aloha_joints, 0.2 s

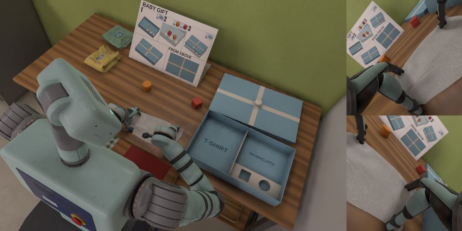R joints 31 31 -48 127 46 -119 104, 402 -95 12, 1 0 -100, 100 0 1, 81, tips 13 -11 103, 18 90 104, 3 92 105. L joints 25 26 -43 128 41 -121 96, 394 94 11, 1 0 -100, -100 0 -1, 81, tips 14 11 103, 18 -90 104, 4 -93 104. Torso joints 230. Base. Camera -87 -298 994, 51 21 -83, 47 -88 7
[0.429, 0.447, -0.757, 2.230, 0.708, -2.104, 1.677, 1.00, 0.014, 0.011, 0.103, 0.018, -0.090, 0.104, 0.004, -0.093, 0.104, 0.545, 0.548, -0.846, 2.212, 0.798, -2.081, 1.807, 1.00, 0.013, -0.011, 0.103, 0.018, 0.090, 0.104, 0.003, 0.092, 0.105, 0.230, 0.000, 0.000, 0.000]

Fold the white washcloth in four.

[0.422, 0.444, -0.757, 2.233, 0.713, -2.112, 1.678, 1.00, 0.013, 0.010, 0.103, 0.018, -0.089, 0.104, 0.004, -0.087, 0.106, 0.536, 0.549, -0.847, 2.220, 0.798, -2.086, 1.810, 1.00, 0.013, -0.011, 0.103, 0.018, 0.090, 0.104, 0.004, 0.088, 0.106, 0.229, 0.000, 0.000, 0.000]
